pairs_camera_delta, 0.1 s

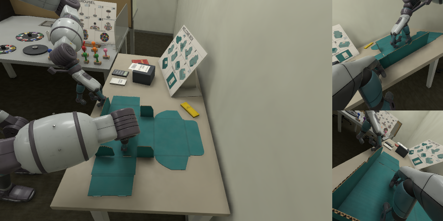R -168 123 776, -11 73 67, 3 -68 74, 32, tips 23 22 136, 24 95 138, 9 54 93. L -366 -27 895, -12 86 50, -99 -14 0, 32, tips 23 -22 137, 24 -95 139, 9 -54 93. Base. Camera 1384, 11 -73 -67

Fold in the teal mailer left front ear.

R: position x=-2 y=+8 z=+6 rotation rx=-0.3 ry=-0.2 rz=+0.0 grip=+1 thumb thumb_x=+0 thumb_y=+0 thumb_z=+2 index index_x=+0 index_y=-1 index_z=+2 middle middle_x=+0 middle_y=-1 middle_z=-1 | L: position x=+30 y=-1 z=+5 rotation rx=-0.1 ry=-0.1 rz=+0.0 grip=+3 thumb thumb_x=-1 thumb_y=+1 thumb_z=+2 index index_x=-1 index_y=-3 index_z=+4 middle middle_x=+0 middle_y=+0 middle_z=+0 | base forward=+0 left=+0 turn_left=+0.0
